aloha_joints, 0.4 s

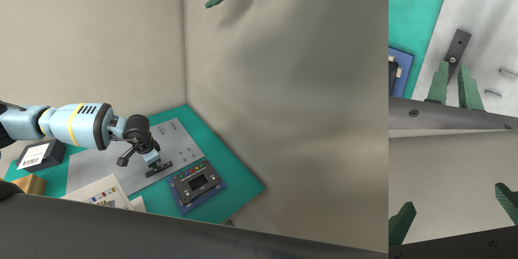R joints 161 2 -137 66 -27 19 -95, 632 53 1461, 76 56 -33, -17 -33 -93, 110. L joints 106 50 -111 121 -99 73 -150, 377 219 928, 0 0 -100, 68 74 0, 15. Torso joints 491. Base. Camera 128 11 1417, 69 9 -71, 14 -99 0
[1.846, 0.872, -1.934, 2.117, -1.728, 1.274, -2.618, 0.14, 2.815, 0.032, -2.388, 1.155, -0.465, 0.338, -1.664, 1.00, 0.491, 0.000, 0.000, 0.000]

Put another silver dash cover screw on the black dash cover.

[1.825, 0.861, -1.941, 2.109, -1.755, 1.259, -2.604, 0.14, 2.815, 0.032, -2.388, 1.154, -0.465, 0.338, -1.664, 1.00, 0.491, 0.000, 0.000, 0.000]
